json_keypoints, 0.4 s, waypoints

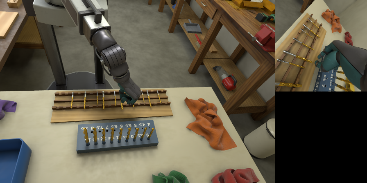R 568 262 881, 12 -25 -96, 28 94 -21, 0, tips 21 35 122, 21 60 122, 6 29 74, -9 26 81, -17 28 71. Base. Camera 988 141 1468, -61 24 -75, 19 97 15
{"arm": {"points": [554.1, 292.0, 996.1, 565.4, 253.0, 882.7, 571.1, 271.8, 878.6], "thumb": [20.9, 35.0, 122.2], "index": [21.0, 59.7, 122.2], "middle": [5.6, 28.6, 74.4], "ring": [-8.5, 26.2, 80.7], "little": [-16.8, 28.2, 71.0]}, "base": [0.0, 0.0, 0.000]}

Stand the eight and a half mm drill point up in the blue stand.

{"arm": {"points": [553.4, 257.4, 967.2, 521.2, 243.1, 852.1, 522.4, 263.0, 851.0], "thumb": [20.8, 35.2, 122.1], "index": [21.0, 59.9, 122.0], "middle": [5.6, 28.6, 74.2], "ring": [-8.6, 25.9, 80.5], "little": [-16.5, 28.3, 71.5]}, "base": [-0.1, 0.1, 0.000]}
